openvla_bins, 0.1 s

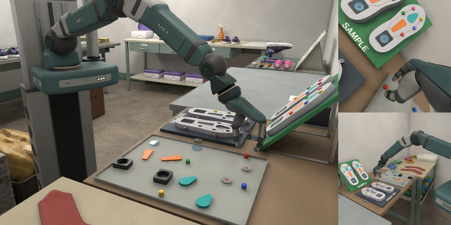R 216 91 771, -5 97 23, 92 14 -37, 18, tips 15 24 124, 15 70 126, 6 43 74. Camera 388, 0 -94 -34

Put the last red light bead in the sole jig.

128 130 128 128 128 128 46 128 130 128 128 126 128 128 128 128
